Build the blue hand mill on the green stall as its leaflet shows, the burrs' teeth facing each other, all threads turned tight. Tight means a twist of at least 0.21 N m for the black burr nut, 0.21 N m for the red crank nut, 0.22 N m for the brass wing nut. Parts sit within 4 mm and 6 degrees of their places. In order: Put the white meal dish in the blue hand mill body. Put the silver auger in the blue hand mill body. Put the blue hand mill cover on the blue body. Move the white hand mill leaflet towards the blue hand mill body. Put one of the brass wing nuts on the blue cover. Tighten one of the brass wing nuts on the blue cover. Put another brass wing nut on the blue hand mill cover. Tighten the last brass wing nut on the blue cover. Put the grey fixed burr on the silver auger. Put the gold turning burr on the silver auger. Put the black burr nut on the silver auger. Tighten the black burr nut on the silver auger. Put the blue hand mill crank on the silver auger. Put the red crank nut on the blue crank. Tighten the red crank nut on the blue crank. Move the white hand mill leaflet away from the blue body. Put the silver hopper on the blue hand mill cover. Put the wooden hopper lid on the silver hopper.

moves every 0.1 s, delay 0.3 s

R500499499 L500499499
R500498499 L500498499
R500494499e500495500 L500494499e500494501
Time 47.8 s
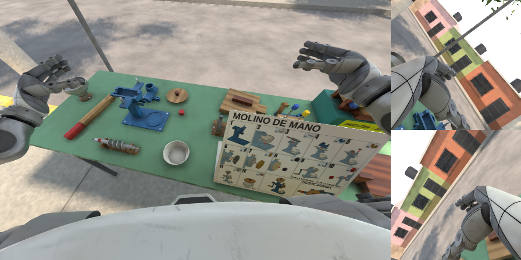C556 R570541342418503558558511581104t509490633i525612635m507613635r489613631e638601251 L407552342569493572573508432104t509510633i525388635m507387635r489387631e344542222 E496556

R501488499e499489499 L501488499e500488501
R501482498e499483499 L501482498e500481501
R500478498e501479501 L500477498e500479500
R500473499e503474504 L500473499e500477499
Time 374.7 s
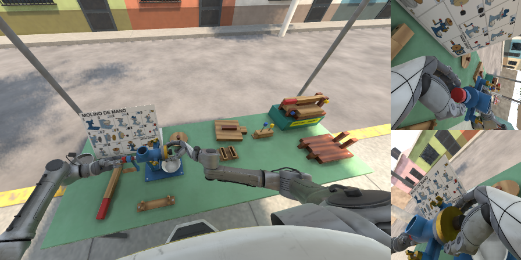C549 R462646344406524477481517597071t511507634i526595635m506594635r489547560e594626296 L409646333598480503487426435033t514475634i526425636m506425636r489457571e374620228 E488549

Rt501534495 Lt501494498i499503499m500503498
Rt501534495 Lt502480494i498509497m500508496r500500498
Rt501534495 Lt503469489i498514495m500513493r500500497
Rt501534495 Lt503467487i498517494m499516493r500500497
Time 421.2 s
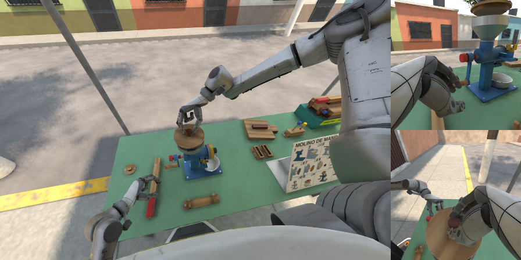C549 R493600341497583445400500506018t516534633i526569635m506568634r489547560e589516340 L454658304562572530506534406026t515471634i526429635m506428635r489457571e433634179 E488549

Rt499527489
R500502499t499527489
R502508500499500498500t499527489
R502511501498500498500t499527489
R501510500t498527489
R501508499499500499500t498527489
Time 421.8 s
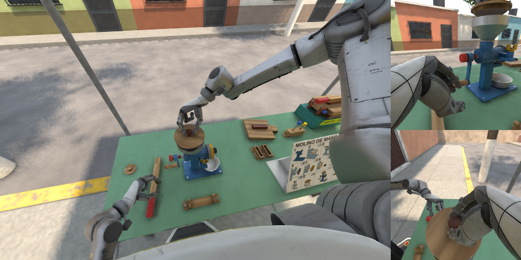C549 R493601341497583445400500506018t516534633i526569635m506568634r489547560e588517341 L454658304562572530506534406026t515471634i526429635m506428635r489457571e433634179 E488549

R500507499500500499500t498527489m501488495
R500505499t498527489
Rt498527489
R500500499t498527489m499488495
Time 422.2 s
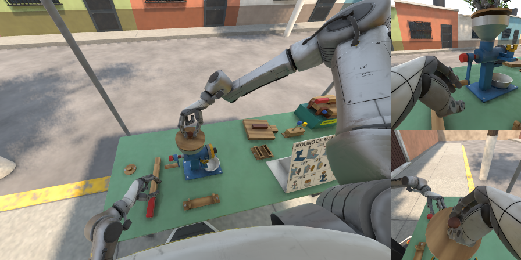C549 R494605341499582443400503506018t516534633i526569635m506568634r489547560e587519342 L454658304562572530506534406026t515471634i526429635m506428635r489457571e433634179 E488549

Rt498527490
Rt498527490m499489495
Rt498514496i498491498m500494498
Rt500500499i501500500m501500500
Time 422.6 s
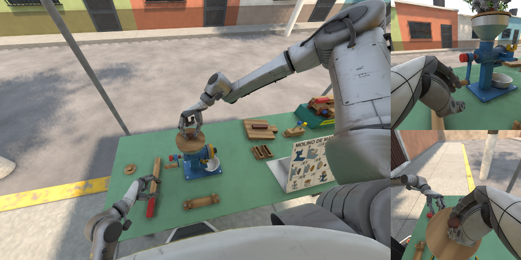C549 R494606342499582443400503506018t516534633i527569635m507568634r489547560e587520342 L454658304562572530506534406026t515471634i526429635m506428635r489457571e433634179 E488549

Rt500500499i500501500m501501500
Rt500500499
Rt500501500i499501500m500501500
Rt500499500i500501500m500501500
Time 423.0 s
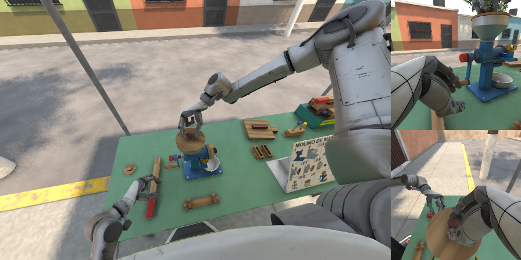C549 R494606342499582443400503506021t516532634i527570636m507568635r489547560e587520342 L454658304562572530506534406026t515471634i526429635m506428635r489457571e433634179 E488549

Rt499496500i500505500m500505500
Rt498491501i500508500m500510500r500498505
Rt498489501i499510500m500512500
Rt498490500i499508499m500509500r500499506
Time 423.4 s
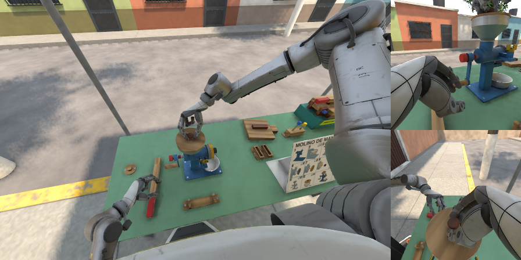C549 R494606342499582443400503506024t515531633i527572636m507571635r489547560e587520342 L454658304562572530506534406026t515471634i526429635m506428635r489457571e433634179 E488549

Rt499494500i499505500r500499506
Rr500499505
Rr500499504
hold
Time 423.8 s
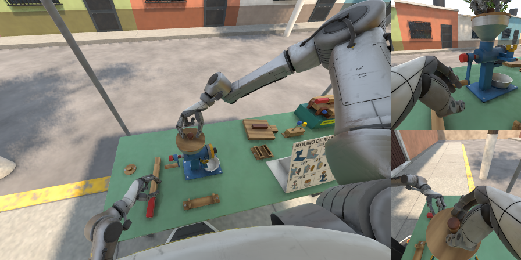C549 R494606342499582443400503506047t513519634i526582635m507583635r489545566e587520342 L454658304562572530506534406026t515471634i526429635m506428635r489457571e433634179 E488549

R500494501
R500484505
R504474505
R512467501
